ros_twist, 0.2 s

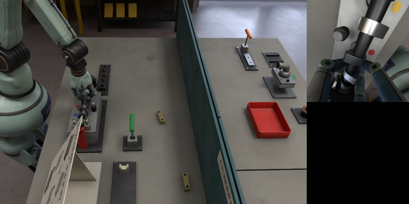R 278 -118 113, -1 9 -100, -98 20 3, 4, tips 0 -18 144, 0 -4 143, 1 8 144. Base. Camera 499 -1082 977, 6 73 -68, 100 -6 3

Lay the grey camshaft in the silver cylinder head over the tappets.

twist: {linear: {x: 0.002, y: -0.001, z: 0.031}, angular: {x: 0.00, y: 0.00, z: 0.00}}
gripper: {position: 0.013}
thumb: {thumb_x: 0.000, thumb_y: 0.000, thumb_z: 0.000}
index: {index_x: 0.000, index_y: 0.000, index_z: 0.000}
middle: {middle_x: 0.000, middle_y: 0.000, middle_z: 0.000}
cmd_vel: {linear: {x: 0.000, y: 0.000}, angular: {z: 0.00}}
